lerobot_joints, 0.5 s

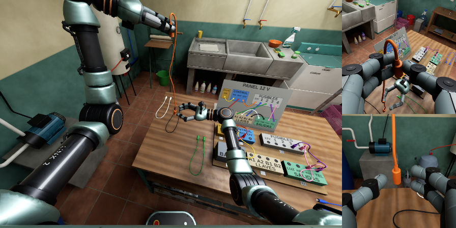R joints 23 5 76 81 -75 8, 617 -53 231, 31 93 -18, 95 -31 7, 32, tips 0 -25 146, 12 24 146, -12 24 147. L joints 69 -5 91 61 -106 74, 585 6 639, 28 -87 -40, -94 -33 6, 6, tips 0 11 145, 12 -10 146, -12 -13 147. Torso joints 837. Base. Head 0 48. Camera 135 1 747, 67 0 -74, 0 -100 0
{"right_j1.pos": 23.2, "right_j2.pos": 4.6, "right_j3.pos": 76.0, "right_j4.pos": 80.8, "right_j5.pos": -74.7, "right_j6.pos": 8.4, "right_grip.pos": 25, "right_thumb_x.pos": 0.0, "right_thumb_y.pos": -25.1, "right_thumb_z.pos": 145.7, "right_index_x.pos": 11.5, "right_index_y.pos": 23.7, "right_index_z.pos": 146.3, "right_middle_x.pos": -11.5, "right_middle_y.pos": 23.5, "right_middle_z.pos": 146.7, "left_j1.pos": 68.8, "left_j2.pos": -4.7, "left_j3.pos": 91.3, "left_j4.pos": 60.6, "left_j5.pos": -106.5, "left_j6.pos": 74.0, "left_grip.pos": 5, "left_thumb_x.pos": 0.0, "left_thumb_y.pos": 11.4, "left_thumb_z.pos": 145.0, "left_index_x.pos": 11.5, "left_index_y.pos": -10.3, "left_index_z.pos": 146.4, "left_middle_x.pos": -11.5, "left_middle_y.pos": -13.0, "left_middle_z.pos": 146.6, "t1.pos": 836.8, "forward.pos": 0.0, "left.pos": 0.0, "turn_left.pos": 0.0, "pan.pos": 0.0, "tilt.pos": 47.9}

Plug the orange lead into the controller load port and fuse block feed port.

{"right_j1.pos": 23.5, "right_j2.pos": 3.9, "right_j3.pos": 75.8, "right_j4.pos": 79.7, "right_j5.pos": -74.6, "right_j6.pos": 8.6, "right_grip.pos": 25, "right_thumb_x.pos": 0.0, "right_thumb_y.pos": -25.0, "right_thumb_z.pos": 145.7, "right_index_x.pos": 11.5, "right_index_y.pos": 23.3, "right_index_z.pos": 146.4, "right_middle_x.pos": -11.5, "right_middle_y.pos": 23.9, "right_middle_z.pos": 146.8, "left_j1.pos": 68.8, "left_j2.pos": -4.7, "left_j3.pos": 91.3, "left_j4.pos": 60.7, "left_j5.pos": -106.5, "left_j6.pos": 74.0, "left_grip.pos": 0, "left_thumb_x.pos": 0.0, "left_thumb_y.pos": 1.2, "left_thumb_z.pos": 140.1, "left_index_x.pos": 11.5, "left_index_y.pos": -3.0, "left_index_z.pos": 143.3, "left_middle_x.pos": -11.5, "left_middle_y.pos": -5.0, "left_middle_z.pos": 143.9, "t1.pos": 836.8, "forward.pos": -0.1, "left.pos": -0.2, "turn_left.pos": 0.0, "pan.pos": 0.0, "tilt.pos": 47.9}
